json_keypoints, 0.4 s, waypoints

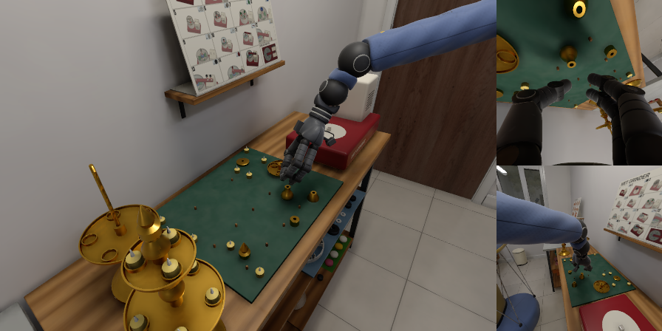R 695 -406 892, 24 54 -81, -65 71 27, 26, tips 0 -25 177, 15 24 178, -15 24 178. Base. Camera 421 185 1373, 47 -67 -57, -84 -55 -5
{"arm": {"points": [666.1, -470.1, 989.5, 710.1, -422.4, 886.0, 680.0, -389.4, 898.7], "thumb": [0.0, -25.1, 176.5], "index": [15.2, 23.8, 178.1], "middle": [-15.2, 23.8, 178.1]}, "base": [0.0, 0.0, 0.000]}

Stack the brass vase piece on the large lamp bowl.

{"arm": {"points": [667.1, -474.3, 941.4, 711.7, -427.9, 837.6, 681.9, -395.2, 849.5], "thumb": [0.0, -24.1, 176.5], "index": [15.2, 22.8, 178.1], "middle": [-15.2, 22.6, 177.9]}, "base": [-0.1, -0.1, -0.001]}
